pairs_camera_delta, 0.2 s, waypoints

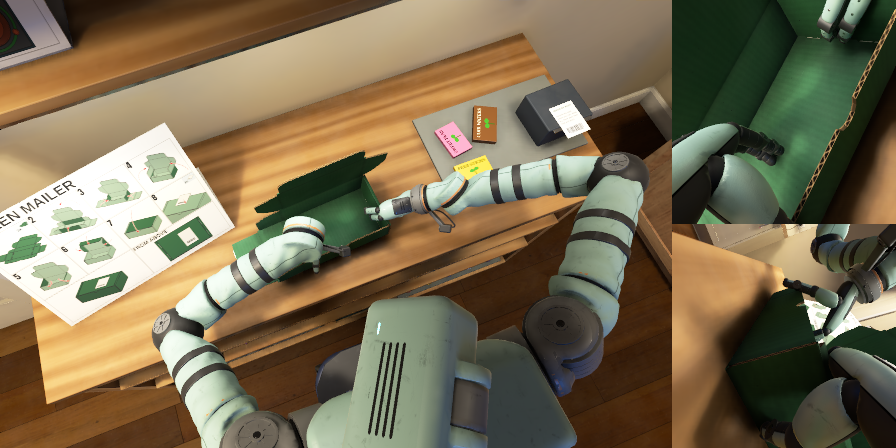R 94 -29 1054, -39 -1 92, -89 24 -38, 9, tips 11 27 103, 17 47 104, 3 49 105. L -48 62 1013, 5 62 78, 10 78 -62, 81, tips 13 11 103, 18 -89 104, 3 -89 105. Base. Camera 1826, -3 -33 -94

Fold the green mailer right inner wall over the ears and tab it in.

R: position x=-1 y=+0 z=+5 rotation rx=+0.0 ry=-0.5 rz=+0.1 grip=-9 thumb thumb_x=+2 thumb_y=+23 thumb_z=-9 index index_x=+0 index_y=-10 index_z=-4 middle middle_x=+0 middle_y=-8 middle_z=-4 | L: position x=+2 y=+7 z=+11 rotation rx=-3.1 ry=+1.1 rz=+0.3 thumb thumb_x=+0 thumb_y=+0 thumb_z=+0 index index_x=+0 index_y=+0 index_z=+1 middle middle_x=+5 middle_y=-17 middle_z=-3 | base forward=+0 left=+0 turn_left=+0.0
